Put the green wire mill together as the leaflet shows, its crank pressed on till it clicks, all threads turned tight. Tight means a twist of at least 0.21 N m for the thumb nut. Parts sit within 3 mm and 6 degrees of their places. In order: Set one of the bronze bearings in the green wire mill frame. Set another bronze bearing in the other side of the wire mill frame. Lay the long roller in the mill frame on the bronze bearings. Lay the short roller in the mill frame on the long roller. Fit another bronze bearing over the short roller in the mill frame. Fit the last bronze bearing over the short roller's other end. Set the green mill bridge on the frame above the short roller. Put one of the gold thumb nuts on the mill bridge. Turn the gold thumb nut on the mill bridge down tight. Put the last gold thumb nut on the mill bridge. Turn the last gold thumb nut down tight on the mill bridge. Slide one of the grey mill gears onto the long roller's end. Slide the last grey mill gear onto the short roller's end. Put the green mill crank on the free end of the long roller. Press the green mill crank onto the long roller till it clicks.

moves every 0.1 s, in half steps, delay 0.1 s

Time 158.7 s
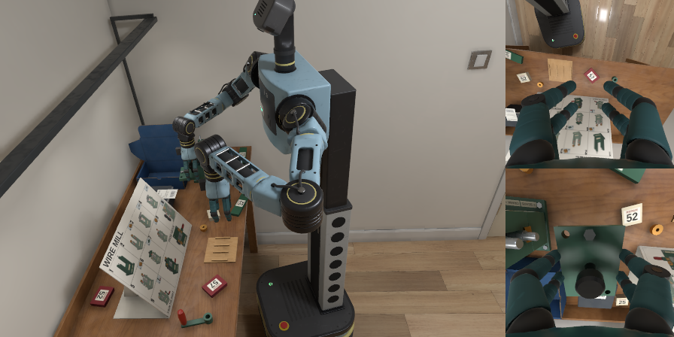C536 R416726568500600500505500400077t519454631i519547631m481547632r481454632e465672627 L459689454501600500506500400037t519527631i519474631m481474631r481526631e514639401

R509374538500454500500
R513408555500432500500
R514440566500416500500
R514468571500408500500
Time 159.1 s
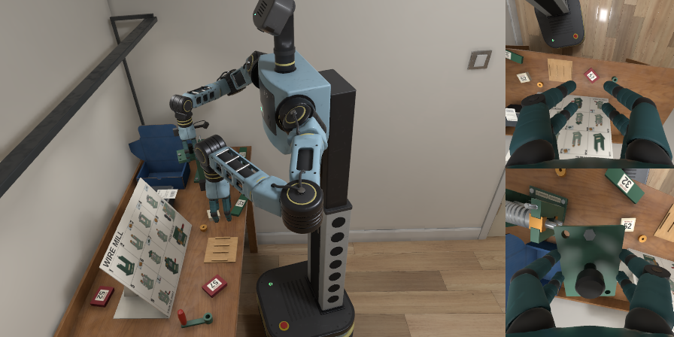C536 R417710574500600500531500405077t519454631i519547631m481547632r481454632e464665633 L459689454501600500506500400037t519527631i519474631m481474631r481526631e514639401

R514482577501406501500
R516492584501406501500
R518496594501408501500
R523496612500412500500
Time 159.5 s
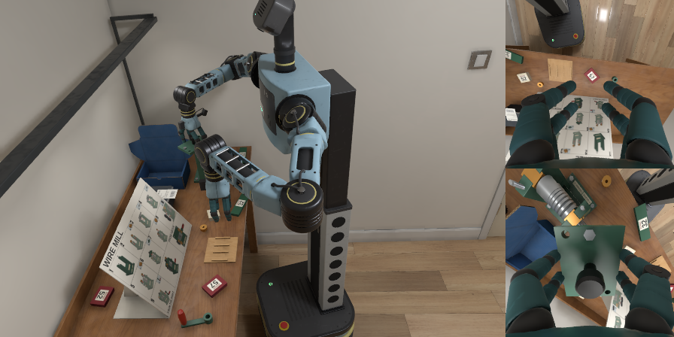C536 R419708587499600500576500436077t519454631i519547631m481547632r481454632e470651643 L459688455501600500506500400037t519527631i519474631m481474631r481526631e514639401

R524496626501420501500
R526498627501430501500
R521506615501442501500
R516522578501456501500
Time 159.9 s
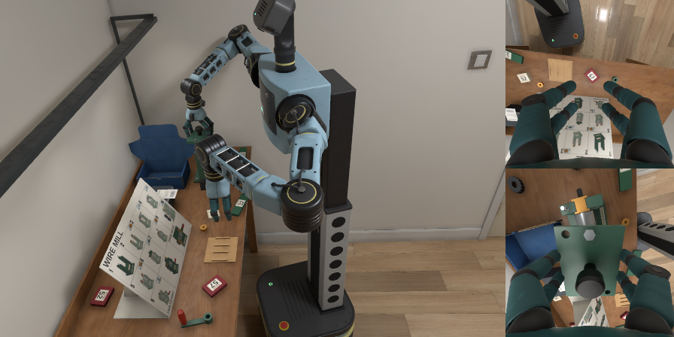C536 R423710607500600499597500476077t519454631i519547631m481547632r481454632e477624649 L460688455501600500506500400037t519527631i519474631m481474631r481526631e514639401

R509538541501470501500
R505544512
R503538500
R504520498
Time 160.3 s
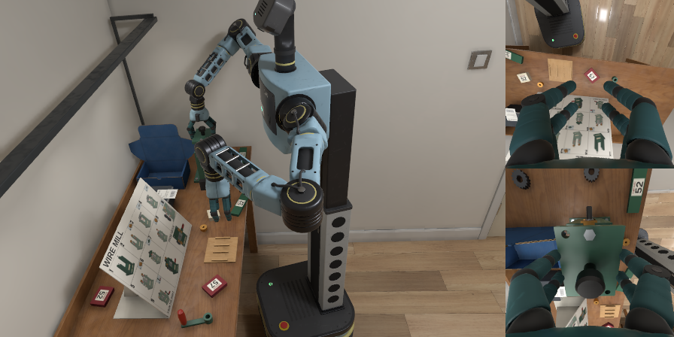C536 R423717615499600499600501493077t519454631i519547631m481547632r481454632e478618649 L459688455501600500506500400037t519527631i519474631m481474631r481526631e514639401

hold
hold
hold
R503492497500498500500
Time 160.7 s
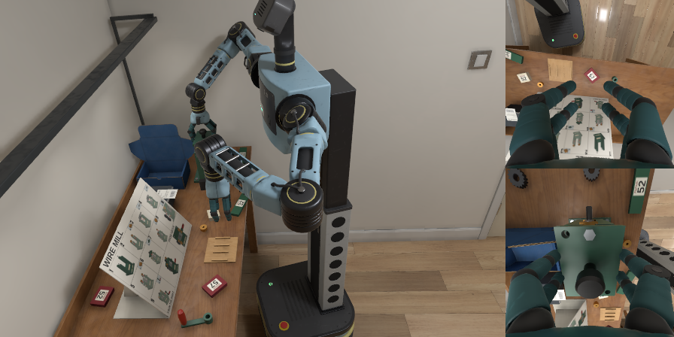C536 R424719615499600500600501493077t519454631i519547631m481547632r481454632e478620649 L459688455500600500506500400037t519527631i519474631m481474631r481526631e514639401

hold
hold
hold
R504498496
R503504494
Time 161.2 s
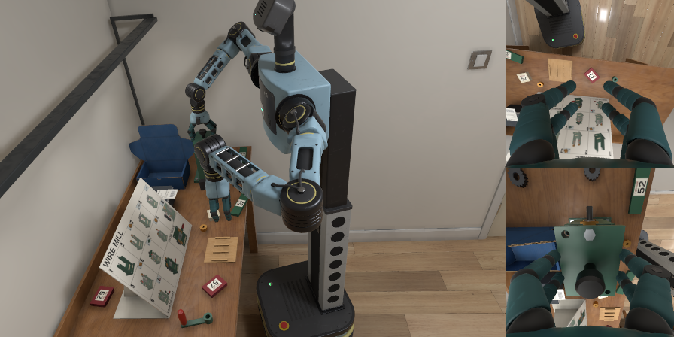C536 R424719615500600499600500494077t519454631i519547631m481547632r481454632e478621649 L459688455501600500506500400037t519527631i519474631m481474631r481526631e514639401

R501506493
R500502494
R501498496
hold
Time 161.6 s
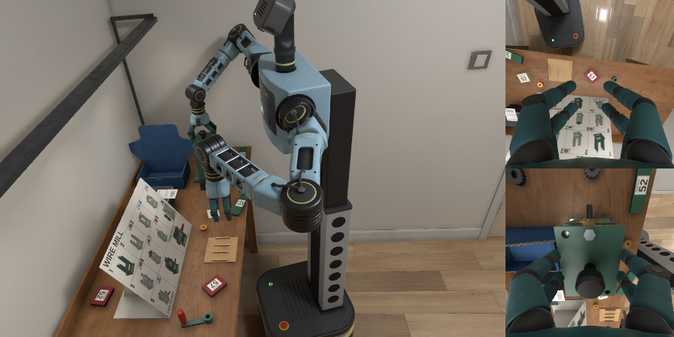C536 R423721615500600499600500494077t519454631i519547631m481547632r481454632e477623649 L459688455501600500506500400037t519527631i519474631m481474631r481526631e514639401

R505494497
R505494497
R507494498
R506494500
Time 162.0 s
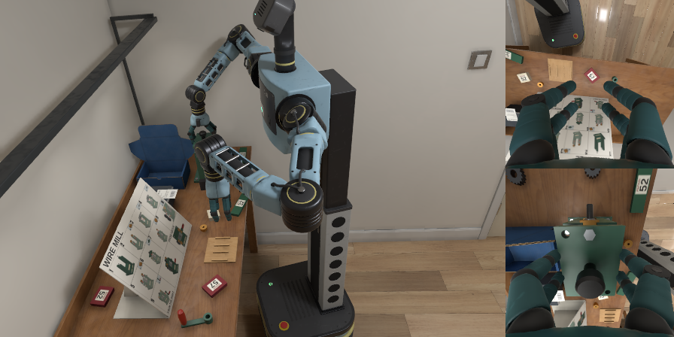C536 R423721614500600499600500494077t519454631i519547631m481547632r481454632e477623649 L459688455501600500506500400037t519527631i519474631m481474631r481526631e514639401

R503494500
R500494500
hold
R500496497
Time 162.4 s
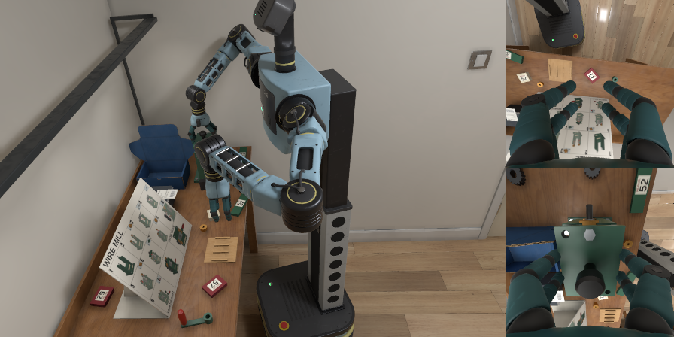C536 R424722615500600499600500494077t519454631i519547631m481547632r481454632e477623649 L459688455501600500506500400037t519527631i519474631m481474631r481526631e514639401

R503498497
R505500497
hold
R504496498
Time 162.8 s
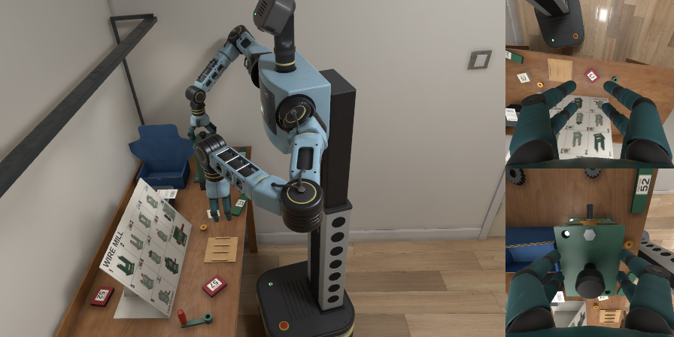C536 R423722615500600499600500494077t519454631i519547631m481547632r481454632e477624649 L459688455501600500506500400037t519527631i519474631m481474631r481526631e514639401

hold
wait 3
R505492497
R505490497
hold
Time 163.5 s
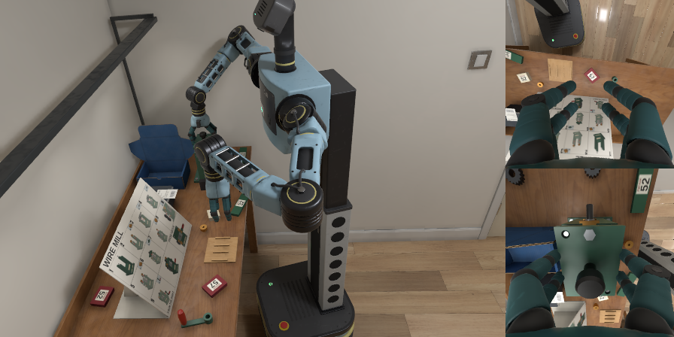C536 R424723615499600499600500494077t519454631i519547631m481547632r481454632e477624649 L459688455501600500506500400037t519527631i519474631m481474631r481526631e514639401

hold
hold
R503502497
R503518497t500525498i500460493m500460493r500539493
R505524497t500509500i500486500m500486500r500514500
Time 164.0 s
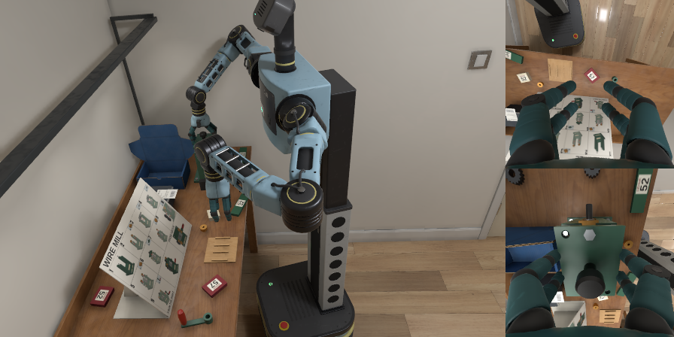C536 R424723614499600499600501494077t519454631i519547631m481547632r481454632e477624649 L459688455501600500506500400037t519527631i519474631m481474631r481526631e514639401

R504522498t500499500i500501500m500501500r500499500
R504512498t500497500i500503500m500503500r500497500
Rt500495500i500505500m500505500r500495500
Rt500491500i500509500m500509500r500491500
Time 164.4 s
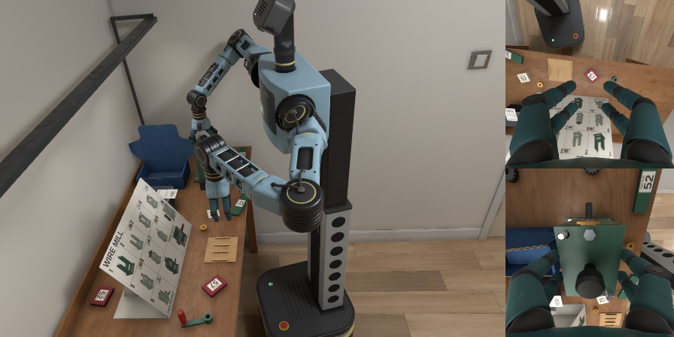C536 R424727614500600499600500494082t519452631i519549631m481550631r481452632e477628649 L459688455501600500506500400037t519527631i519474631m481474631r481526631e514639401

Rt500491500i500507500m500507500r500491500
Rt500495500i500504500m500504500r500495500
Rt500499500
Rt500501500
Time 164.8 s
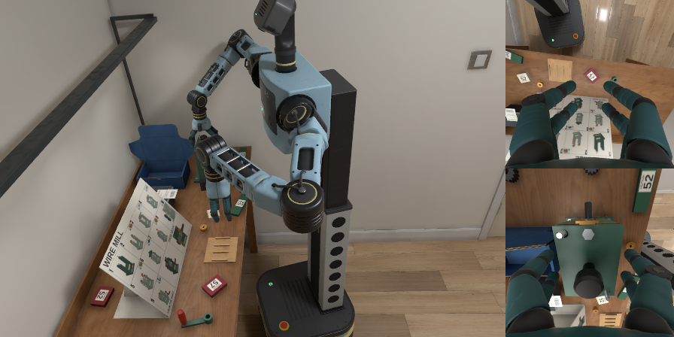C536 R424727614499600500600501494098t519442631i519556631m481557632r481443632e477629649 L460689454500600500506500400037t519527631i519474631m481474631r481526631e514639401

hold
hold
R501478499
R501458499
R501428499500498500500
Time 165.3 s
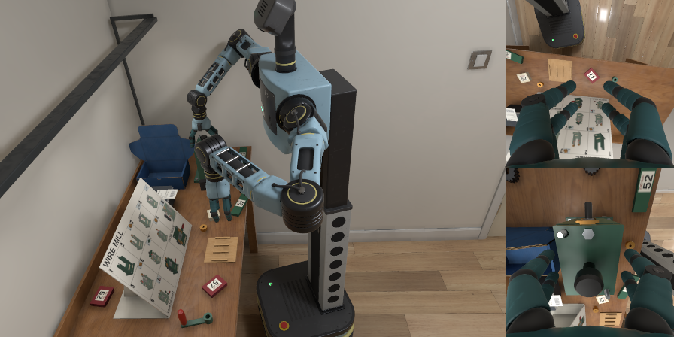C536 R424726614499600499600501494097t519443631i519556631m481557632r481443632e477628649 L460689455500600500506500400037t519527631i519474631m481474631r481526631e514639401

R503408500t500506500i500495500m500496500r500504500
R507392498t500512500i500489500m500490500r500510500
R510382495m500490500r500510500
R516374491t500511500i500490500m500490500r500510500
